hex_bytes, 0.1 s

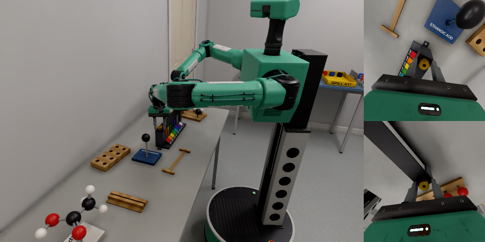R -16 595 1376, 1 100 0, -66 1 75, 38. L -110 596 1100, 0 100 0, -100 0 1, 37. Base. Camera 722, 1 45 89, 100 -2 0

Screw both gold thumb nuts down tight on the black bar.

800800800800800800A898058047FE800800800A8C800800800
